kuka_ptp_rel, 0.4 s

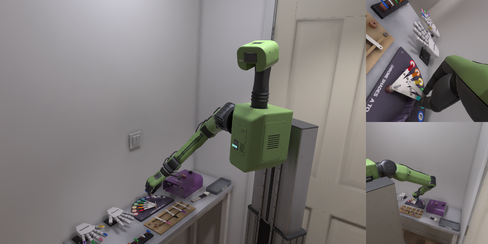R joints -41 61 83 1 33, 306 -543 85, 19 -35 -92, 95 31 8, 0, tips 15 35 125, 16 57 125, 6 44 72, -10 40 63. Torso joints 870. Base. Camera 748 805 902, -41 -87 -26, -91 42 3

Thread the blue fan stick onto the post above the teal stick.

PTP_REL {A1 -0.39, A2 0.51, A3 0.48, A4 -0.29, A5 0.51}
GRIP(0.4)
SET_torso({t1 -16.4})
